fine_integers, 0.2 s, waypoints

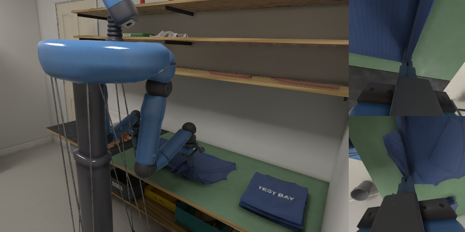R 345 -239 122, 18 -1 -98, 98 0 18, 3. L 412 274 60, 1 0 -100, -100 1 -1, 3. Base. Camera -643 -837 758, 77 57 -30, 60 -80 4
34451,-23899,12234,21253,21208,1887,262,41155,27404,5968,-22082,22232,-119,290,0,0,0

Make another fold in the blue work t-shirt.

36511,-23883,13406,21189,21154,2007,313,41977,27418,6542,-22057,22207,-310,0,-10,2,1
